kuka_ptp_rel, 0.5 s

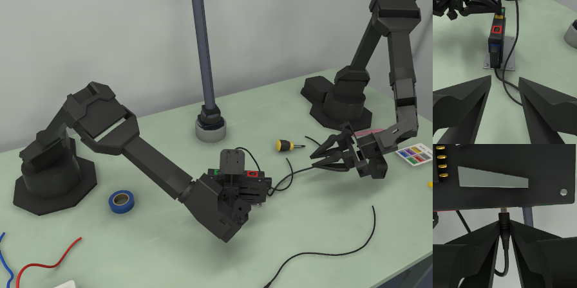R joints 40 45 72 66 105 -124, 281 -52 112, -88 41 -23, -42 -91 0, 9. L joints 25 16 108 63 73 62, 339 145 124, -36 -77 -52, -91 41 2, 26. Camera 778 -288 646, -71 28 -64, 36 93 1

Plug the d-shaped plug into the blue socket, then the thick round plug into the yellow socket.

R: PTP_REL {A1 0.05, A2 0.52, A3 -0.08, A4 -0.26, A5 -0.12, A6 -0.62}
R: GRIP(0.0)
